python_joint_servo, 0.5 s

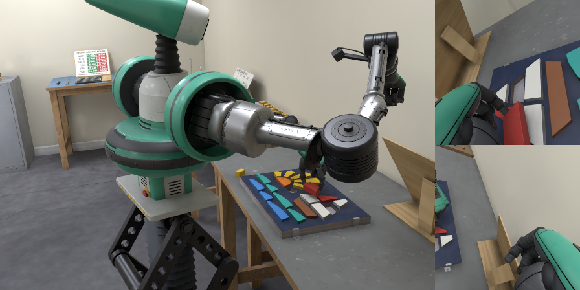R joints 73 69 -46 109 86 -80 8, 476 -261 1219, 1 0 -100, 87 49 1, 27, tips 15 18 125, 15 76 126, 7 44 74, -10 40 66, -21 39 60. L joints 66 30 -82 77 95 -50 -42, 510 23 916, -1 -1 -100, -22 98 -1, 35, tips 14 -13 125, 15 -81 126, 6 -44 68, -10 -42 60, -21 -40 55. Torso joints 362. Base. Camera -396 -1000 1522, 45 84 -32, 87 -49 -5
right.servo_j([1.267, 1.196, -0.803, 1.908, 1.506, -1.396, 0.139])
right.gripper.move(0.027)
right.move_thumb(0.015, 0.018, 0.125)
right.move_index(0.015, 0.076, 0.126)
right.move_middle(0.007, 0.044, 0.074)
right.move_ring(-0.010, 0.040, 0.066)
right.move_little(-0.021, 0.039, 0.060)
left.servo_j([1.161, 0.531, -1.436, 1.339, 1.652, -0.865, -0.726])
left.gripper.move(0.035)
left.move_thumb(0.014, -0.013, 0.125)
left.move_index(0.015, -0.081, 0.126)
left.move_middle(0.006, -0.044, 0.068)
left.move_ring(-0.010, -0.042, 0.060)
left.move_little(-0.021, -0.040, 0.055)
torso.move(0.362)
base.move(0.000, 0.000, 0.000)

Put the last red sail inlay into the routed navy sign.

right.servo_j([1.266, 1.194, -0.805, 1.910, 1.504, -1.395, 0.142])
right.move_little(-0.021, 0.040, 0.060)
left.servo_j([1.151, 0.181, -1.407, 0.957, 1.742, -0.986, -1.051])
left.gripper.move(0.020)
left.move_thumb(0.014, -0.017, 0.124)
left.move_index(0.015, -0.076, 0.125)
left.move_middle(0.006, -0.044, 0.069)
torso.move(0.363)
